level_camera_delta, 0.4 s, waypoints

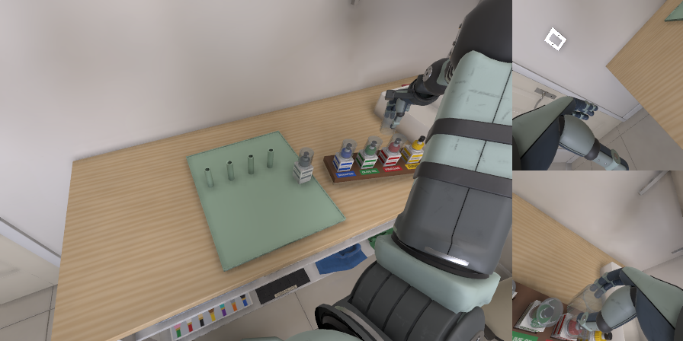R 384 410 558, -1 100 1, 19 0 98, 34, tips 13 11 104, 20 59 106, 5 57 105, -9 36 47. L -494 396 83, 0 100 0, 54 0 -84, 81, tips 13 10 103, 18 -89 104, 3 -89 105, -11 -90 102. Base. Head -33 48. Camera 600, 0 75 66, 100 0 0

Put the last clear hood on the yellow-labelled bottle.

R624512495500514499485t501514498i499492498m500494497r500500500 B500500500
